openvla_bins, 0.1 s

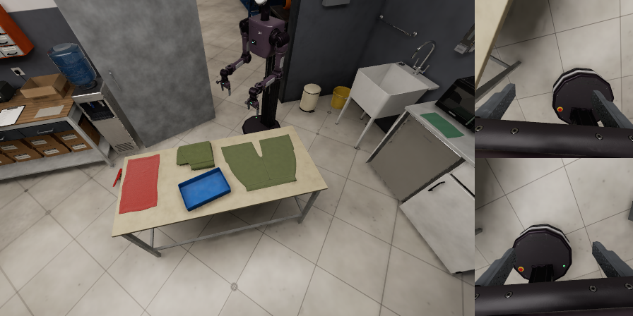R -117 -692 2071, 4 61 79, -63 -60 50, 110. L 147 -439 1855, 4 61 79, -63 -60 50, 110. Base. Camera 1329, -4 -61 -79

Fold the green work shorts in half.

128 128 128 128 128 128 255 128 128 128 128 128 128 255 139 115 140
